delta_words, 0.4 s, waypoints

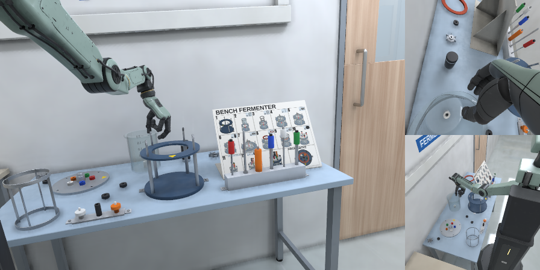R -237 264 1161, -37 92 12, 87 39 -29, 42, tips 20 25 149, 31 86 150, 8 86 150, -13 48 80. Base. Camera 439, -2 24 97, 100 8 0

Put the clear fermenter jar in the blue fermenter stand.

R left 4 down 12 away 1 tipaway 0 close 1t500500500i500500500m500500500r500500499 B500500500
